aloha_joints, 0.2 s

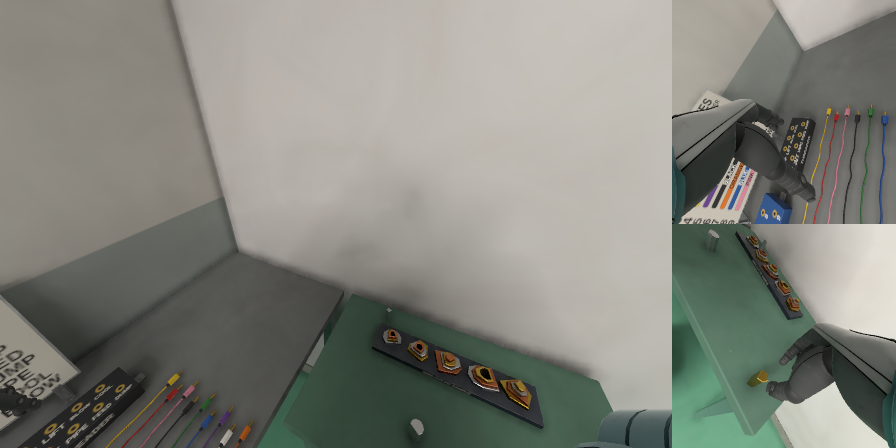R joints -66 -13 66 103 99 -51 -74, -120 -484 76, 0 0 -100, 90 -44 0, 19, tips 15 23 124, 15 71 126, 6 43 74. L joints 110 82 -122 129 51 -55 61, 408 341 257, 0 0 -100, -100 0 0, 96, tips 15 12 123, 21 -106 124, 4 -106 125. Torso joints 468. Base. Head -25 30. Camera 108 -38 690, 79 -37 -50, -42 -91 0
[1.927, 1.435, -2.132, 2.258, 0.882, -0.965, 1.059, 1.00, 0.015, 0.012, 0.123, 0.021, -0.106, 0.124, 0.004, -0.106, 0.125, -1.157, -0.229, 1.144, 1.800, 1.730, -0.894, -1.284, 0.20, 0.015, 0.023, 0.124, 0.015, 0.071, 0.126, 0.006, 0.043, 0.074, 0.468, 0.000, 0.000, 0.000, -0.435, 0.523]

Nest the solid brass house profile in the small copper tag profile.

[1.927, 1.435, -2.132, 2.257, 0.882, -0.965, 1.059, 1.00, 0.015, 0.012, 0.123, 0.021, -0.106, 0.124, 0.004, -0.106, 0.125, -1.153, -0.229, 1.143, 1.784, 1.729, -0.894, -1.293, 0.20, 0.015, 0.023, 0.124, 0.015, 0.071, 0.126, 0.006, 0.043, 0.074, 0.468, 0.000, 0.000, 0.000, -0.433, 0.525]
